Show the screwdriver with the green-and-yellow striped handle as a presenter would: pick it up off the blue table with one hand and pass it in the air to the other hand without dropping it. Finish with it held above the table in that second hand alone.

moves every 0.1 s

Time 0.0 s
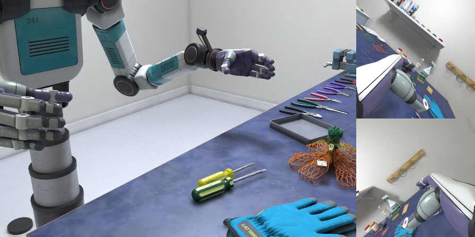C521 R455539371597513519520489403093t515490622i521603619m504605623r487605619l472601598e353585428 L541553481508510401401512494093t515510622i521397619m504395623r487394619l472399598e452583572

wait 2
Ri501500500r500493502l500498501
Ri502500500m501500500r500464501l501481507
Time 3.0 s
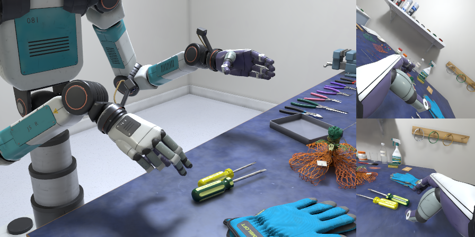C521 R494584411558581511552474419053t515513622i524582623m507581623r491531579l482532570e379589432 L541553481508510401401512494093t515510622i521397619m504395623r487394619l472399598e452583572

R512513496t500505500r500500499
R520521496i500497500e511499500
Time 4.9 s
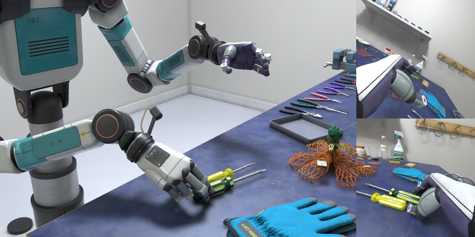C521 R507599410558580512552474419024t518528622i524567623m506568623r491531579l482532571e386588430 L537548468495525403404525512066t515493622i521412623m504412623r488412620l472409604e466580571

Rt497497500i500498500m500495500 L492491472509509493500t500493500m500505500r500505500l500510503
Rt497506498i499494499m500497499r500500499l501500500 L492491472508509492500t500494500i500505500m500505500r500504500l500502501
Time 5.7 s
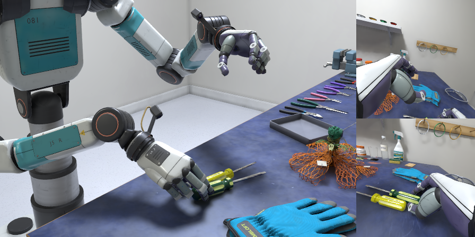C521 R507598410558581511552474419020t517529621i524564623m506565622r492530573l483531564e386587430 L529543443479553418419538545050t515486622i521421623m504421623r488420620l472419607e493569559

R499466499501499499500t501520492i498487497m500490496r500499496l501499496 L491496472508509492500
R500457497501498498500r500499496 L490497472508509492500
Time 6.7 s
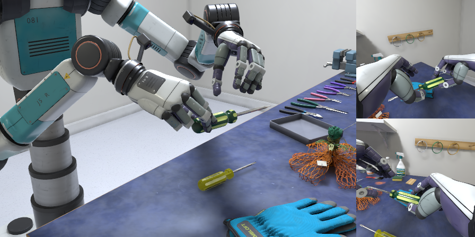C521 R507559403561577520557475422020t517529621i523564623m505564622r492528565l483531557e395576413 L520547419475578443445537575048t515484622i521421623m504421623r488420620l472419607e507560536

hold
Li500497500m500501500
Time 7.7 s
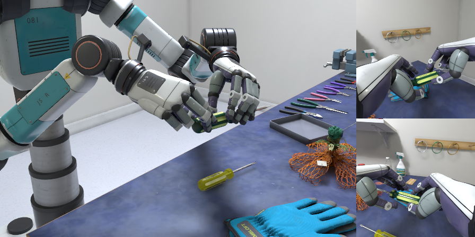C521 R507559403561577520557474422020t517529621i523564623m505564622r492529565l483531557e395577413 L517559410472577442446538575040t515480622i521423623m504425623r488425620l472423607e502565531

L499503497i500508500m500505500r500506500l500506500
Lt500495500i500508500m500505500r500506500l500505500
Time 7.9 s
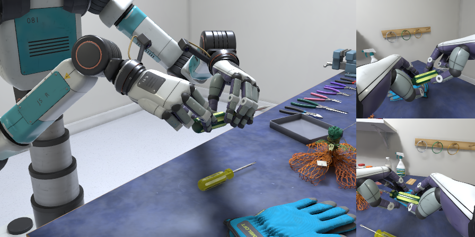C521 R507559403561577520557474422020t517529621i523564623m505564622r492529565l483531557e395577413 L516560410473577442446537575034t515477622i521427623m504428623r488428620l472426608e502566530

L499499500t500496500i500508500m500505500r500506500l500504500
Lt499496500i500508499m500505500r500506500l500506500
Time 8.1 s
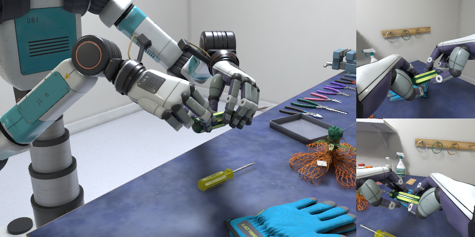C521 R507559403561577520557474422020t517529621i523564623m505564622r492529565l483531557e395577413 L516560410473577442446538575027t516474622i521433623m504432623r488432620l472430608e502566530

Lt499495500i500508499m500505500r500506500l500506500
Lt500495500i500502500m500505500r500506500l500506500
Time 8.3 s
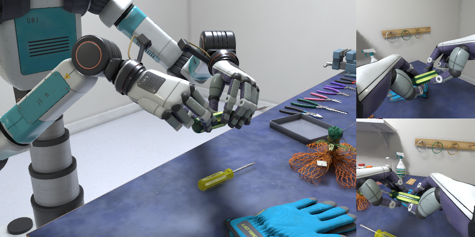C521 R507559403561577520557474422020t517529621i523564623m505564622r492529565l483531557e395577413 L516560410473577442446538575023t515473622i521435623m504435623r488436620l472434608e502566530

Lt500500499m500505500r500506500l500505500
Rt504530487m500487495r499500498l501500500 Lm500505500r500506500l500504500
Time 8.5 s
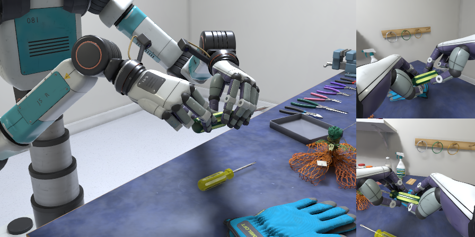C521 R507559403561577520557474422020t517529621i523564623m505564622r492529565l483531557e395577413 L516560410473577442446538575021t515472623i521434623m504437623r488440620l472437608e502566530

Lt501491497i500506499m500502499r500503500l500504500
Lt502478493i499513497m500504498
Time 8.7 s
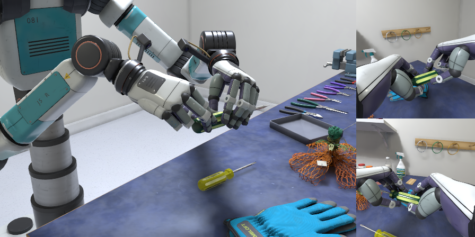C521 R507559403561577520557474422020t517529621i523564623m505565622r492529564l483531557e395577413 L516560410473577442446538575021t515473622i521435623m504439624r488443620l472439608e502566530

Lt503468487i499519495m500506496
Lt504468486i499521494m500508496
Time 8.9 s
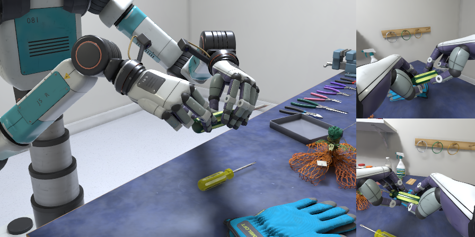C521 R507559403561577520557474422020t518529621i523564623m505565622r492529564l483531556e395577413 L516560410473577442446538575018t515470622i521435623m504439623r488442620l472441608e502566530

Lr500503498
Lt504471487i499522494r500505498
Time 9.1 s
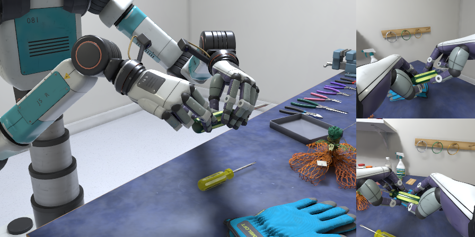C521 R507559403561577520557474422020t518529621i523564623m505565622r492529564l483531556e395577413 L516560410473577442446538575017t515469621i521434623m504439622r487442620l472441608e502566530

hold
L500499501
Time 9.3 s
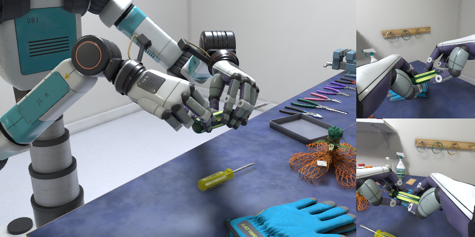C521 R507559403561577520557474422020t517529621i524564623m505565622r492529564l483531556e395577413 L516560410472577442446537575017t515469622i520435623m503439622r487444619l472441608e502566530

hold
hold
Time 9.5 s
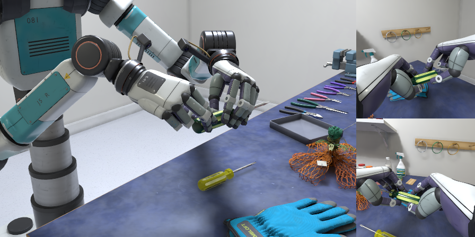C521 R507559403561577520557474422020t517529621i524564623m505565623r492529564l483531556e395577413 L516560410472577442446537575017t515469622i520435623m503440622r487445619l472441608e502566530

Rt503528488 L500499500
R499500500t502514495i499492498m500494497r500500499
Rt500499500i500501500m500501500r500500501l500500501
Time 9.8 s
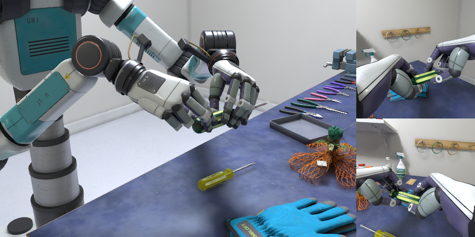C521 R507559403561577520557474422020t517529621i524564623m506565623r492529564l483531556e395577413 L516560410472577442446537575017t515470622i520435623m503440622r487445619l472441608e502566530

Rr499500500l499500500
Rr500500499l500500499 Lt503469486r501501500
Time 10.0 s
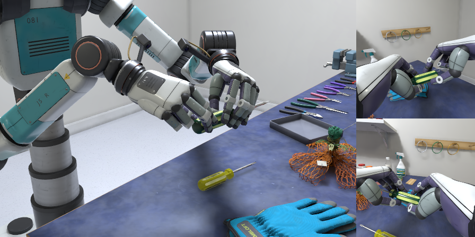C521 R507559403561577520557474422024t517527622i524566623m506567623r492529565l482531557e395577413 L516560410472577442446537575017t515470622i520435623m504440622r487445619l472441608e502566530

Rt500500499i500501500m500501500r500500499l501500500
Rt500499500m500501500l501500500
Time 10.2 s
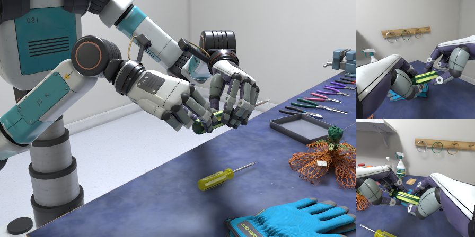C521 R507559403561577520557474422024t517527622i524566623m506567623r492528564l482531556e395577413 L516560410473577442446537575017t514470622i520435623m504440622r488445619l472441608e502566530

Rt500496500i500504500m500504500
hold
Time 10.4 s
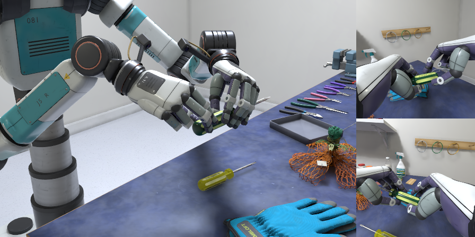C521 R507559403561577520557474422027t517526621i524567623m506568623r492528564l483531556e395577413 L516560410473577442446538575017t513469622i520436623m503440622r488445619l472441608e502566530

Rm500502500r500500501l500500501 Lt506473489i500518495m501505498r499500500
Rt499500500r500500505l500499505 Lt506478492i500515496m501503499r500499500
